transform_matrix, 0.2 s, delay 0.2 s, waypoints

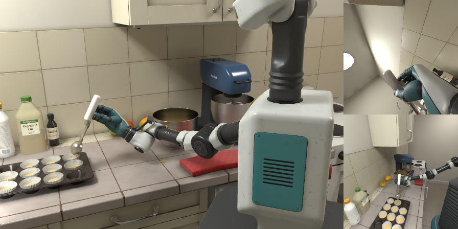R 704 -311 228, 43 79 44, 71 -60 38, 26, tips 16 33 126, 22 75 129, 2 74 130, -14 74 124, -28 75 110. Camera -54 682 615, 39 -87 -31, -92 -40 -2
matrix: -0.561 0.707 0.430 0.704 -0.148 -0.597 0.788 -0.311 0.814 0.379 0.440 0.228; gripper: 0.026; thumb: 0.016 0.033 0.126; index: 0.022 0.075 0.129; middle: 0.002 0.074 0.130; ring: -0.014 0.074 0.124; little: -0.028 0.075 0.110

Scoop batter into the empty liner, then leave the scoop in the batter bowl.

matrix: -0.562 0.707 0.430 0.706 -0.149 -0.597 0.788 -0.308 0.814 0.379 0.441 0.229; gripper: 0.010; thumb: 0.016 0.049 0.122; index: 0.022 0.069 0.128; middle: 0.003 0.067 0.129; ring: -0.013 0.070 0.124
